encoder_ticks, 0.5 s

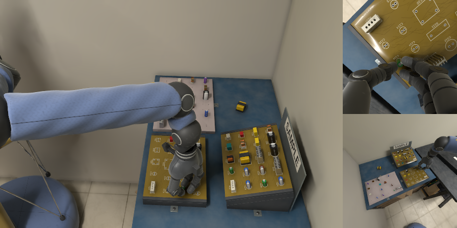R joints 39 126 -57 108 -68 24 88, 301 -871 44, 5 3 -100, 100 -5 5, 4, tips 0 -15 177, 15 13 179, -15 9 177. Torso joints 548. Base. Camera -195 -1270 928, 55 50 -67, 68 -73 0
2497,3476,1404,3272,1277,2317,3055,4,0,-15,177,15,13,179,-15,9,177,548,0,0,2048

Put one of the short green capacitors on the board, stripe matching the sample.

2492,3479,1401,3273,1287,2318,2995,0,0,-13,176,15,10,178,-15,9,177,548,0,0,2048
